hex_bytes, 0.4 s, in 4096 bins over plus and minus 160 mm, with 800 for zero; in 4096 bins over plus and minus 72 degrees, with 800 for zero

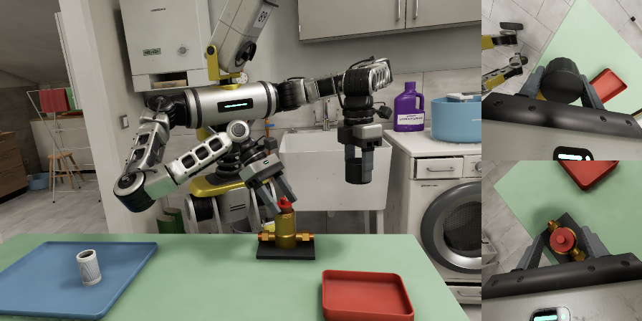R 76 319 745, 46 81 -36, -62 0 -78, 67. L 257 256 745, 0 100 1, 22 1 -98, 59. Base. Camera 443, -2 26 97, 100 9 0

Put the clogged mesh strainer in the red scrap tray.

7FC802805800800800BB08008008008008008008FF800800800
